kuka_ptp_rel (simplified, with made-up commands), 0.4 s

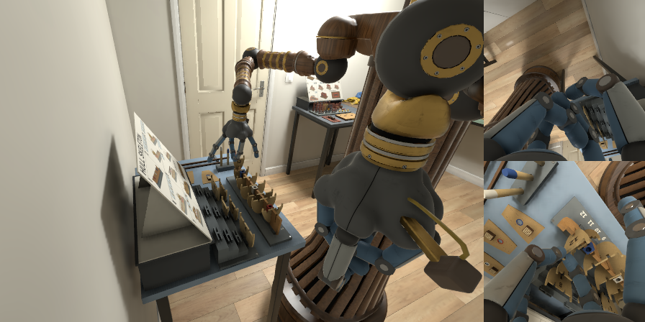R joints 75 90 -109 139 71 -76 -25, 465 -317 147, 9 -1 -100, -3 100 -1, 0, tips 0 -9 178, 116 0 177, 0 10 178, -116 0 177. L joints 73 93 -79 114 98 -99 -117, 581 411 357, -1 0 -100, 94 35 -1, 4, tips 0 16 166, -25 0 113, -1 -7 177, 15 0 151. Torso joints 380. Base. Camera 812 545 645, -36 -80 -49, -92 39 4

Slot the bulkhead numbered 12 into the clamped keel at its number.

R: PTP_REL {A1 0.01, A2 -0.20, A3 -0.34, A4 -0.08, A5 -0.38, A6 0.09, A7 0.00}
L: GRIP(5.0)
L: SET_thumb({thumb_x 0.0, thumb_y 1.5, thumb_z 2.6})
